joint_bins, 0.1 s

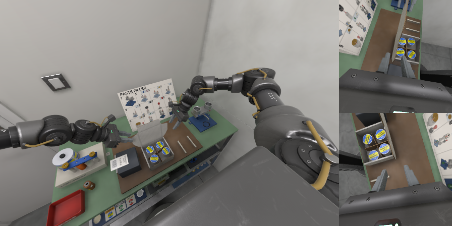R joints 85 53 -101 102 -53 12 -128, 509 -270 157, 3 48 -88, 100 -5 1, 46. L joints 95 23 -120 103 -18 7 -98, 511 -7 198, 1 -69 -72, -100 -2 1, 30. Torso joints 863. Base. Camera 122 -40 711, 62 -33 -71, -47 -88 0

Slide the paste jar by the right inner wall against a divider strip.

122 130 127 141 135 115 137 116 128 128 128 128 128 128 128 71 128 128 128 128
